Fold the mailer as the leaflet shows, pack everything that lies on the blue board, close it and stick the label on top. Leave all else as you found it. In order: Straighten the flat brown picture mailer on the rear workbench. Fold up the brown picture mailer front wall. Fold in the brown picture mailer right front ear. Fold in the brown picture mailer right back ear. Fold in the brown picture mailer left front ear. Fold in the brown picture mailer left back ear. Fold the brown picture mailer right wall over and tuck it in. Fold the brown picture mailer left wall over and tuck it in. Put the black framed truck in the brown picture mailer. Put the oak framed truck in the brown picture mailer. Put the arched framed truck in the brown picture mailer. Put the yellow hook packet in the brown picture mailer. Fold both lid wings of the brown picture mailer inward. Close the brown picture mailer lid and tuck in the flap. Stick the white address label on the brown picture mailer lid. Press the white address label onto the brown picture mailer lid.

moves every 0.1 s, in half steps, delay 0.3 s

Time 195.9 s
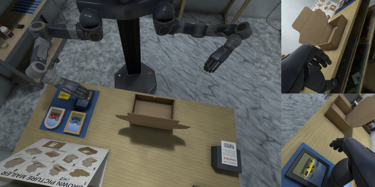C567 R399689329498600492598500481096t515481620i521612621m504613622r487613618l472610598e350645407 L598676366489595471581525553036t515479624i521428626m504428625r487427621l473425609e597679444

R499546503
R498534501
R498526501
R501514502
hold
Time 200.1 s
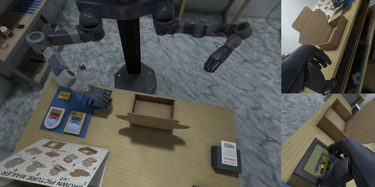C567 R438691321498600492598500482096t515489623i521604625m504601625r487602622l472597606e358640382 L598676366489595471581525553036t515479624i521428626m504428625r487427621l473425609e596679444

R598488481
R599486483
R601486482498498501500
R601488482
R599488483
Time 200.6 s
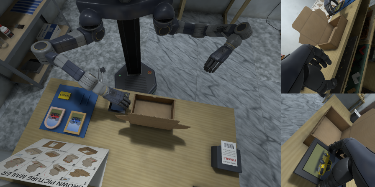C567 R466688316499600492599500483096t515489624i521604625m504601625r487602622l472597606e375636362 L598676365489595471581525553036t515479624i521428626m504428625r487427621l473425609e597679444

R599486483499500498500
R598488481
R594496481499498498500
R582512486
R552546490
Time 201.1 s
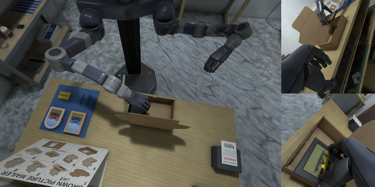C567 R494685310498600492599501484096t515489624i521604625m504601625r487602622l472597606e399633349 L598676366489595471581525553036t515479624i521428626m504428625r487427621l473425609e596679444

R521576492
R502588496
R497584499e500554493
R498564501
R498542501
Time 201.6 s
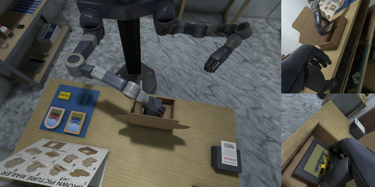C567 R513694306498600492599501485096t515490624i521604625m504601625r487602622l472597606e417638344 L598676366489595471581526553036t515479624i521428626m504428625r487427621l473425609e596679444

R497528502
R497522502
R497512502
R498502501
hold
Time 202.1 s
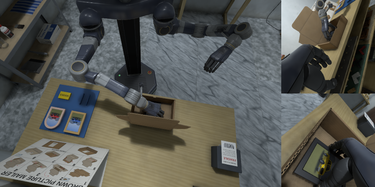C567 R513711306499600491599500485096t515490624i521604625m504601625r487602622l472597606e417648342 L598676366489595471581525553036t515479624i521428626m504428625r487427621l473425609e596679444

hold
Rt500519504i499492503m500494501r500499500
Rt500506502i500497501m500498500
Rt500499500i500501500m500501500r500501500l500501500
Rt500498499i500502499m500502500r500502500l500502499
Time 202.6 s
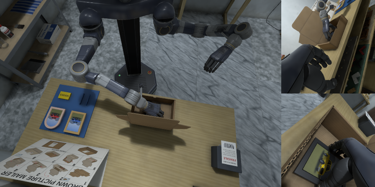C567 R513712305499600491599500485096t515490624i521604625m504601625r487602622l472597606e417649342 L598676366489595471581525553036t515479624i521428626m504428625r487427621l473425609e596679444

Rt500498499i500503499m500503500l500503499
Rt500497499i500505498m500505500r500505500l500504498
Rt500493497i500509495m500509497r500508497l500510494
Rt500495497i500505497m500509496l500507495
Rt500497498m500505497l500506496
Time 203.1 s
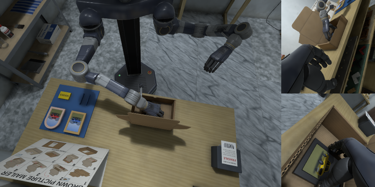C567 R513712305499600491599500485096t515486622i521606624m504604625r487604622l472599605e417649342 L598676366489595471581525553036t515479624i521428626m504428625r487427621l473425609e596679444

Ri501504498m500501500
Rm500499501l499504497
Rl500502498
Rt500501500m500499500
hold
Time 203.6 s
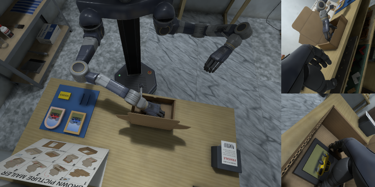C567 R513712305499600491599500485096t515482620i521608623m504613622r487612619l473606601e417649342 L598676366489595471581525553036t515479624i521428626m504428625r487427621l473425609e596679444

R498492501t499500500i500507497m500500499r500501500
R498456501t500499499
R498416501i500505497l499503498
R495398503i500500499
R490398506i500497500
R467414511
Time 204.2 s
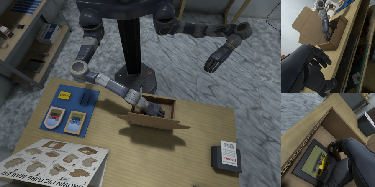C567 R513706305499600491599500485096t515482620i521614620m504612622r487613619l473605602e417644343 L598676365489595471581525553036t515479624i521428626m504428625r487427621l473425609e596679444

R439434515
R416462523
R404486527
R401500529
R401504529500502500500
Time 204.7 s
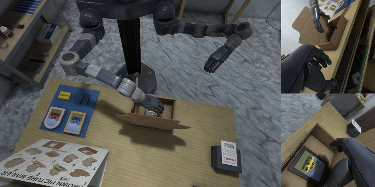C567 R504683308499600491599500485096t515482619i521612620m504612622r487613619l473605601e405633347 L598676366489595471581526553036t515479624i521428626m504428625r487427621l473425609e596679444

R401504529
R400502527e421520547
R402502526e426538547
R402504526e427540553
R401504525e432528562
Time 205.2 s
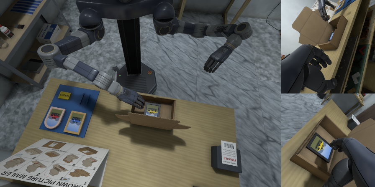C567 R477683315499600490599500484096t515482619i521612620m504612622r487613619l473606601e380634359 L598676366489595471581526553036t515479624i521428626m504428625r487427621l473425609e596679444

R400504520l499503498e440524564
R399502507e454526556
R401502490
R405504470503502501500l499504497
R410504456
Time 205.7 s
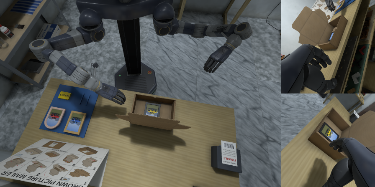C567 R452684321499600491599500484096t515482619i521612620m504612622r487613619l473606601e364641372 L598676366489595471581526553036t515479624i521428626m504428625r487427621l473425609e597679444

R414504449
R413504448l500502498
R413502448
R415502448
R415502448498502501500
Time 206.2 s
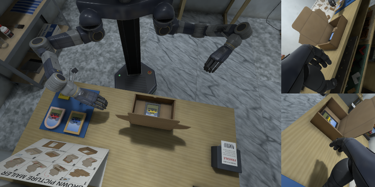C567 R427686312499600492599500483096t515482619i521612620m504612622r487613619l472608600e359647380 L598676365489595471581525553036t515479624i521428626m504428625r487427621l473425609e597679444

R414502446l499502499
R414502446
R422504451l499503498
R450502472
hold
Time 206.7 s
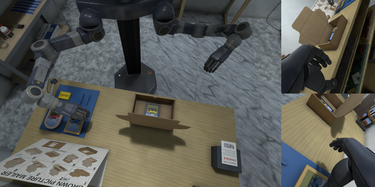C567 R403686297499600491598499483096t515482619i521612620m504612622r487613619l473607600e361648376 L598676366489595471581525553036t515479624i521428626m504428625r487427621l473425609e597679444

hold
hold
R501534502
R503570501500502500500
R501580502
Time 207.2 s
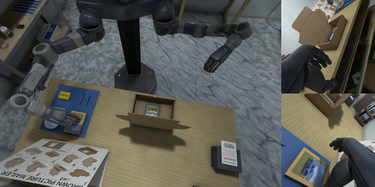C567 R392687290499600491598500483096t515482619i521612620m504612622r487613619l472610598e365647370 L598676366489595471581525553036t515479624i521428626m504428625r487427621l473425609e597679444

R501570502
R502552503
R500538504
R499528503
R500522500
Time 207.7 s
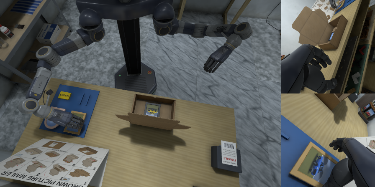C567 R392703290499600491598500482096t515482619i521612620m504612622r487613619l472610598e364655371 L598676365489595471581525553036t515479624i521428626m504428625r487427621l473425609e597679444

R500512500
hold
hold
R499498503t500503502i500498501m500497502r500495503l500492505
Rt500510505i500491505m500489504r500487503l500487508
